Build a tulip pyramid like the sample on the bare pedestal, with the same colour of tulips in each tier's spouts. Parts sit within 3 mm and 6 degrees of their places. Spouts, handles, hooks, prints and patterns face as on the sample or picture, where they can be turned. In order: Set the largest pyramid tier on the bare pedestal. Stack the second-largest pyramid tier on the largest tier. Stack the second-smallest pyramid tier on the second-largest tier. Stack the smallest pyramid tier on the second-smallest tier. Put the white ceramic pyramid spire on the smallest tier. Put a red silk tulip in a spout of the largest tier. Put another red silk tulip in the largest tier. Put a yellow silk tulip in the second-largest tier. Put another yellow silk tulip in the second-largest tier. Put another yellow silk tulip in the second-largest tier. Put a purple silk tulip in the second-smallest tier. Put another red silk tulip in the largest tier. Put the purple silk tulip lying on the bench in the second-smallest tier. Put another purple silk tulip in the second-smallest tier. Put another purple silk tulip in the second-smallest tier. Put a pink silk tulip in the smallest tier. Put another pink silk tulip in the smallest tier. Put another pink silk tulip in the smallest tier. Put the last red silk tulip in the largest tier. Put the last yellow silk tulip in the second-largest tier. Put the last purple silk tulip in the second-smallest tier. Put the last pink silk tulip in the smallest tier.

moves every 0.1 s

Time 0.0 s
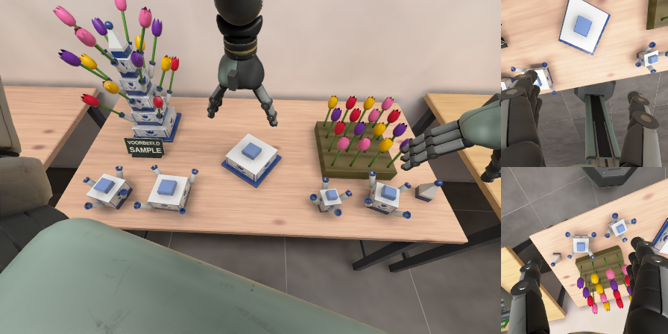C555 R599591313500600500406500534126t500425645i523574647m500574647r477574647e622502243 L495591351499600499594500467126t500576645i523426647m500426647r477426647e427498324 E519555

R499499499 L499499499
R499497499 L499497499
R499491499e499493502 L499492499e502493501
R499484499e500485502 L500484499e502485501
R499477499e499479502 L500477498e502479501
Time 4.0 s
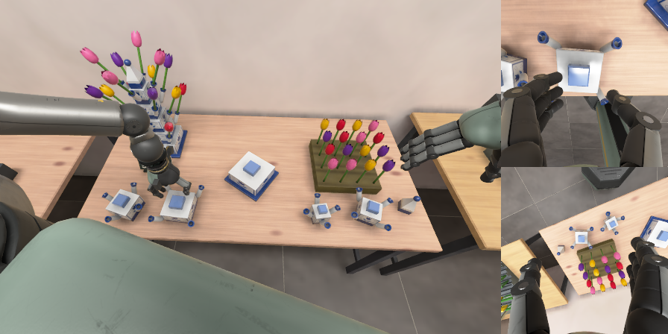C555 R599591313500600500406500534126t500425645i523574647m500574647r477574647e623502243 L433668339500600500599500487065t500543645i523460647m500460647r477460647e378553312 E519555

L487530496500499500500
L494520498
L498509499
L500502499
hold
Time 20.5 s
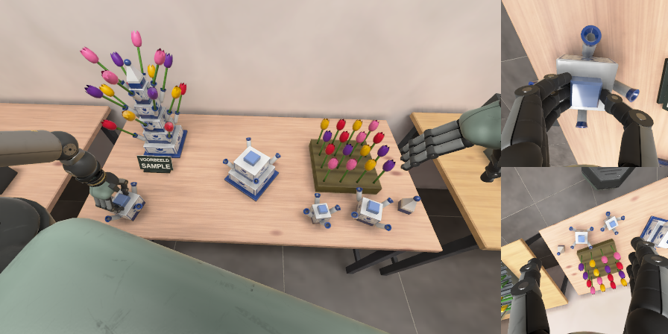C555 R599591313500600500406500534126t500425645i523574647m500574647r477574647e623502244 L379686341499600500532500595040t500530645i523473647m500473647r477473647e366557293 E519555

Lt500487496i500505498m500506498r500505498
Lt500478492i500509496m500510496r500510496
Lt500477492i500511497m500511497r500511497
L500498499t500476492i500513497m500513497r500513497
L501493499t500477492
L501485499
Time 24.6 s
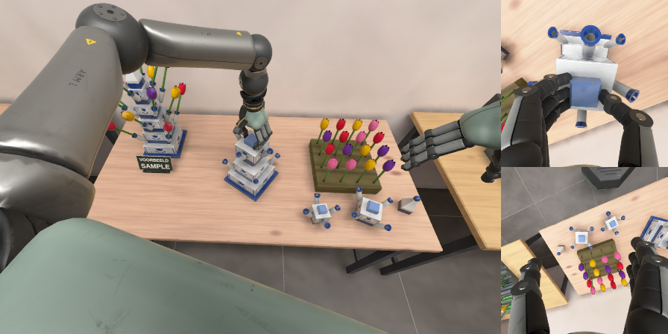C555 R599591312500600500406500534126t500425645i523574647m500574647r477574647e622501242 L501645378499600501420499560038t500528644i523473647m500473647r477473647e443544342 E519555

hold
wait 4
L498497498
hold
hold
hold
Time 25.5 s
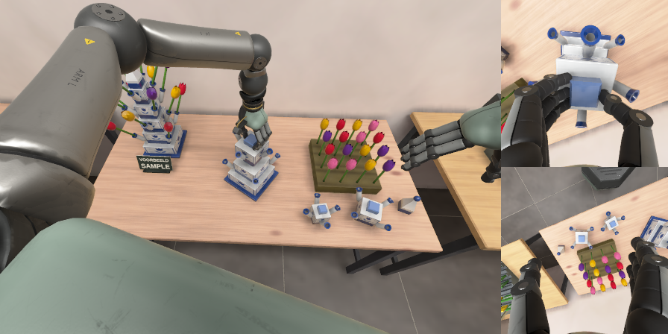C555 R599591312500600500406500534126t500425645i523574647m500574647r477574647e622501243 L501645378499600501420499560038t500528644i523473647m500473647r477473647e442544342 E519555

L499503498499499500500
L498509497498499499500
L498510497
L499507499499500500500
L500505499
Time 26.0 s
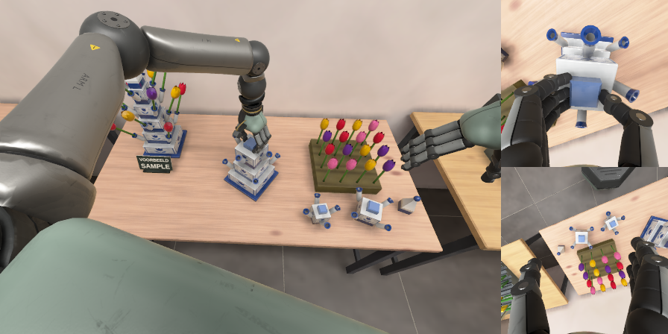C555 R599591312500600500406500534126t500425645i523574647m500574647r477574647e622501242 L501649378500600498420501560038t500528644i523473647m500473647r477473647e443547342 E519555

L499505498
L499506498
L499505499
L499502499
L499500499
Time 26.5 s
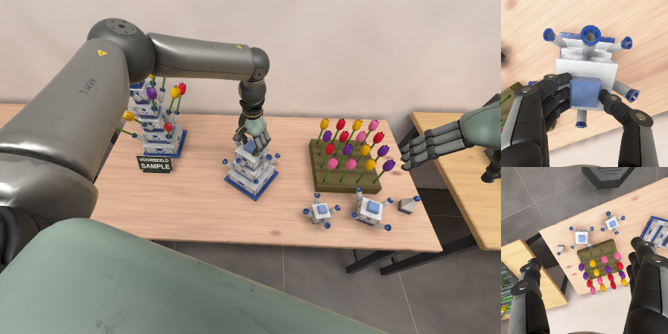C555 R599591312500600500406500534126t500425645i523574647m500574647r477574647e622501243 L501653378500600498420501560038t500528644i523473647m500473647r477473647e444549342 E519555

hold
hold
L500499499t500483495i500510498m500510498r500510498
Lt500494498i500503499m500504499r500503499
Lt500501500i500499500m500499500r500499500
hold
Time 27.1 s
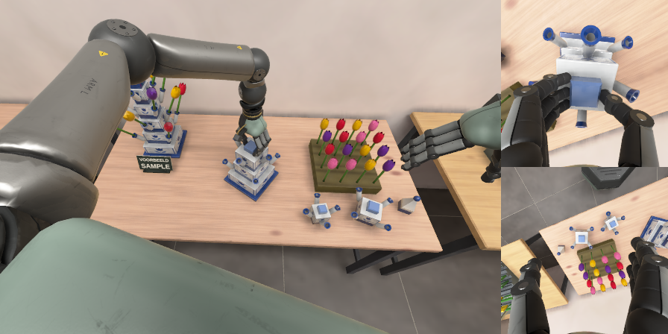C555 R599591312500600500406500534126t500425645i523574647m500574647r477574647e622501243 L501653378500600498420501560042t500530645i523472647m500471647r477472647e444550343 E519555

Li500499500m500499500r500499500
Lt500501500i500499500m500499500r500499500
Lt500503500i500497500m500497500r500497500
Lt500507500i500493500m500493500r500493500
Lt500507500i500493500r500493500
Lt500505500
Lr500498500
hold
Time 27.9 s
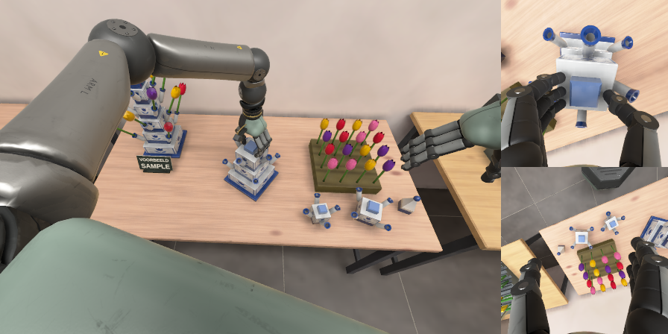C555 R599591312500600500406500534126t500425645i523574647m500574647r477574647e622501243 L501653378500600498420501560055t500537645i523464647m500465647r477464647e444550343 E519555

L499498498
L499492498
L498484498
L493477491
L487474481e480481498
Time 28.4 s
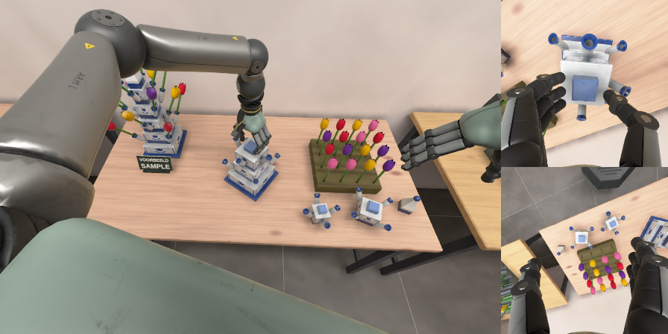C555 R599591312500600500406500534126t500425645i523574647m500574647r477574647e622501243 L499646375500600498420501560056t500538645i523464647m500464647r477464647e441546342 E519555

L480479469e468484496
L475487462500500500500
L474492462e466494494
L477495466e476489494
L483498473e483491495
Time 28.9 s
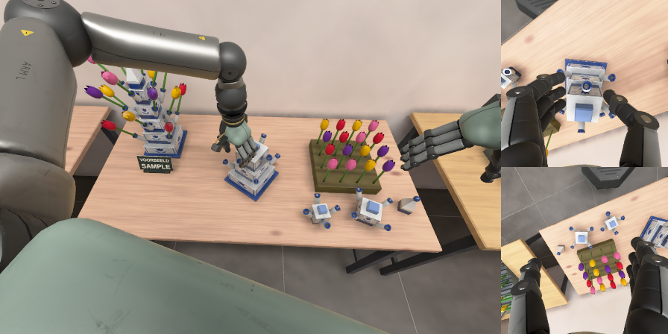C555 R599591312500600500406500534126t500425645i523574647m500574647r477574647e623501243 L487641357500600499420501560056t500538645i523464647m500464647r477464647e423540340 E519555

L488499481e488496496
L494499490
hold
hold
hold
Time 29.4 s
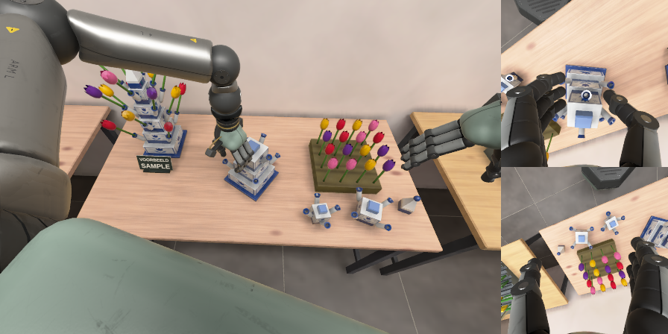C555 R599590312500600500406500534126t500425645i523574647m500574647r477574647e622501243 L485640354500600498420501560056t500538645i523464647m500464647r477464647e420538338 E519555

B500500501
B503503507
B509508520
B515515534
B521520547
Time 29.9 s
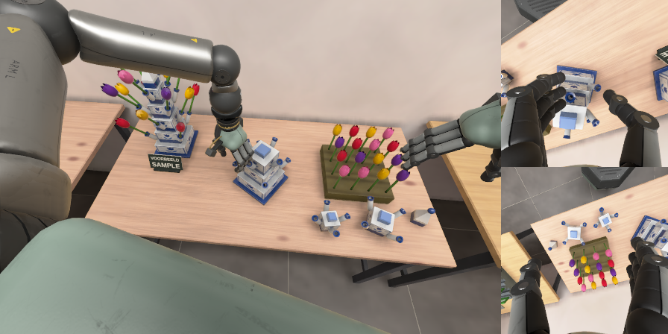C555 R599591313499600501406499534126t500425645i523574647m500574647r477574647e622501241 L484640355499600498420500560056t500538645i523464647m500464647r477464647e421538340 E519555

B525525558
B528529565
B530532571
B530532573
L498498497 B529530571
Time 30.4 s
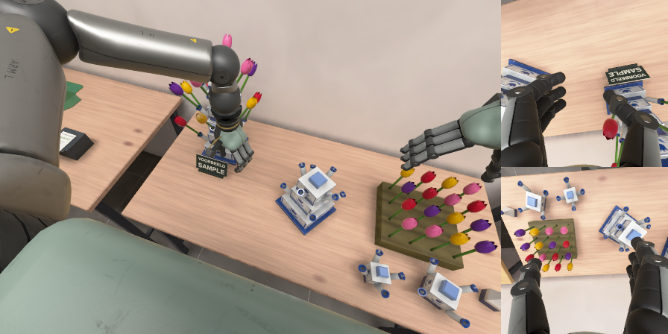C555 R599591312500600500406500534126t500425645i523574647m500574647r477574647e622501242 L484640353500600498420501560056t500538645i523464647m500464647r477464647e419538338 E519555

B527528567
B525526560
B522523552
B516516539
B511511527
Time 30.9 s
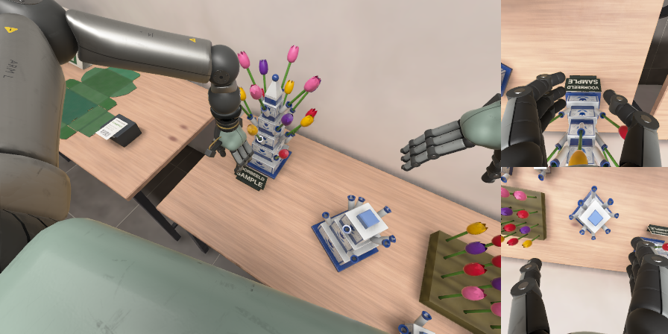C555 R599590312500600500406500534126t500425645i523574647m500574647r477574647e624501239 L485640353500600498420502560056t500538645i523464647m500464647r477464647e422538336 E519555

B505505513
hold
hold
hold
hold
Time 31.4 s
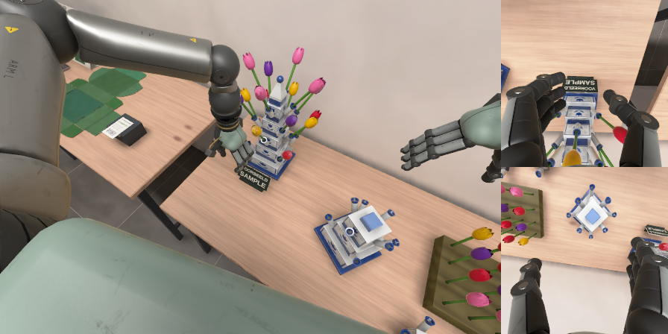C555 R599590312500600501406500534126t500425645i523574647m500574647r477574647e622501244 L484640354500600498420501560056t500538645i523464647m500464647r477464647e419538339 E519555

hold
hold
hold
hold
hold
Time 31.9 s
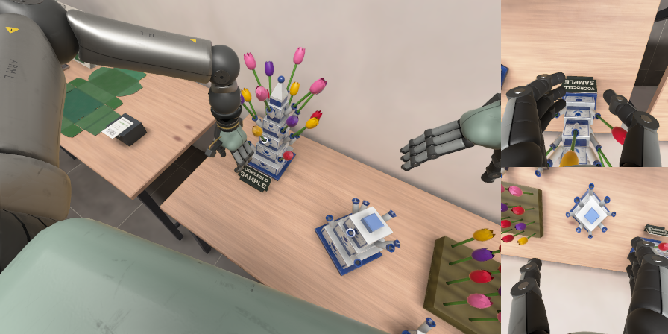C555 R599590312500600500406500534126t500425645i523574647m500574647r477574647e622501243 L485640353500600498420501560056t500538645i523464647m500464647r477464647e419538338 E519555

Rt500501500i500499500m500499500r500499500 L492499497
R499500499t500504500i500496500m500496500r500496500 L482499495
R498501499t500507500i500493500m500493500r500493500 L470499493
Rt500510500i500491500m500491500r500491500 L460498491
R499500499t500510500i500490500m500490500r500490500 L453498488501500500500
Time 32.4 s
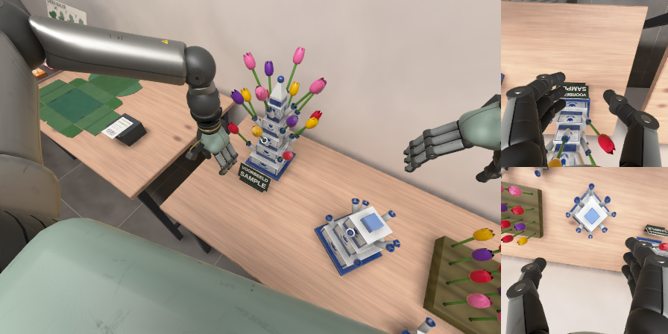C555 R599591312500600500406500534113t500434646i523564647m500564647r477564647e622501243 L470640350500600498420501560056t500538645i523464647m500464647r477464647e408539334 E519555

Rt500509500i500489500m500489500r500489500 L450498487
Rt500507499i500490499m500490499r500490499 L451498487e458502473
R500500499t500506499i500489499m500489499r500489499 L450498488e458503469
Rt500506500i500489500m500489500r500489500 L449498488e460506466
Rt500507499i500489500m500489500r500489500 L450498487501500501500
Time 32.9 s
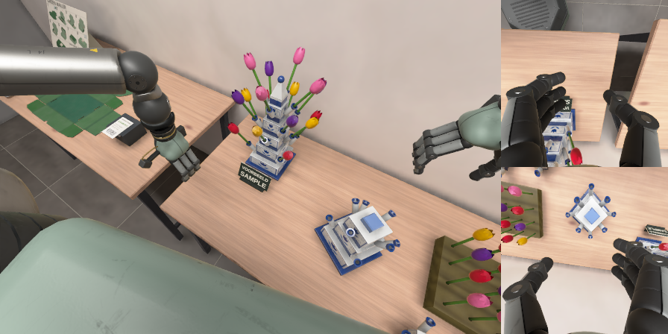C555 R599591313500600500406500534087t500443645i523548646m500548646r477548646e622502243 L443639345500600499420501560056t500538645i523464647m500464647r477464647e383541317 E519555

Rt500508499i500489500m500489500r500489500 L454498488
Rt500509500i500489500m500489500r500489500 L459499489
Rt500510500i500495500m500495500r500495500 L468498492
Rt500510500i500496500m500496500r500496500 L478498494
Rt500510500 L490499496
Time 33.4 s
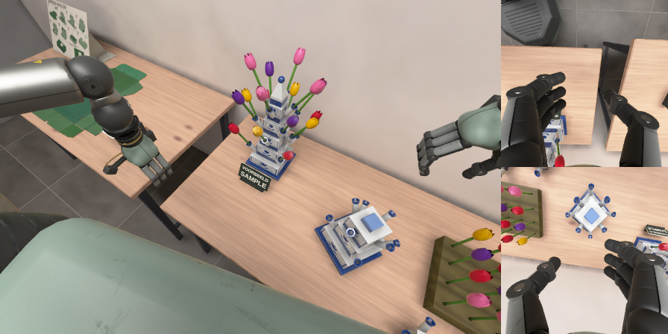C555 R599591313500600500406500534063t500456645i523537646m500537646r477537646e623502244 L426639341500600500420500560056t500538645i523464647m500464647r477464647e370548300 E519555

Rt500502500i500497500m500497500r500497500
Rt500512499i500492499m500492499r500492499 L500499499
Rt500502500i500499500m500499500r500499500
Rt500504500i500499500m500499500r500499500
Rt500499500i500504500m500504500r500504500
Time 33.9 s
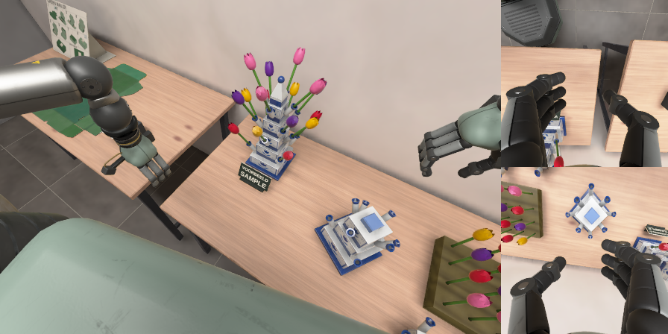C555 R599591313500600500406500534052t500463645i523533646m500533646r477533646e623502244 L425639341500600500420500560056t500538645i523464647m500464647r477464647e369548299 E519555

R500499497i500503500m500503500r500503500
R500499497
hold
R501499498
hold
Rt500501500
R501502495501499501500
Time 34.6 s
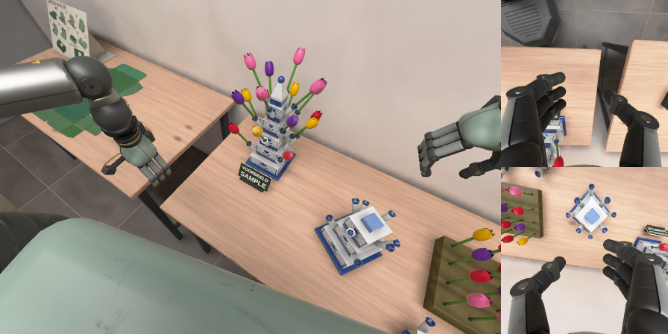C555 R599591312500600500406500534056t500462645i523535646m500535646r477535646e623502243 L425639341500600500420500560056t500538645i523464647m500464647r477464647e369548299 E519555

R504508489502497502500
R509516480504495503500
R513524471506493504500
R515530465507491505500
R515533462508489506500
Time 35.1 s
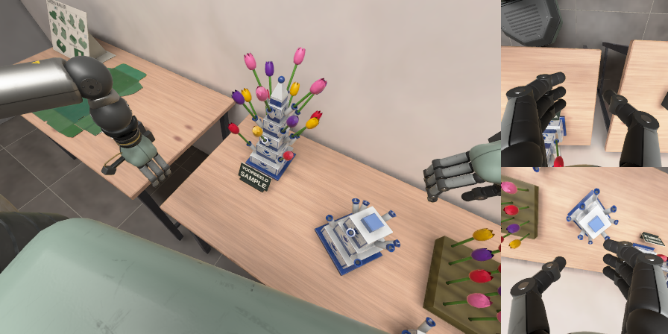C555 R604602301494599508403492523055t500463645i523535646m500535646r477535646e633512227 L425639341500600500420500560056t500538645i523464647m500464647r477464647e369548299 E519555

R517534461508489505500
R518535461506490504500e517559447
R519534461505490502500
R521532461503489501500
R519526466502491499500
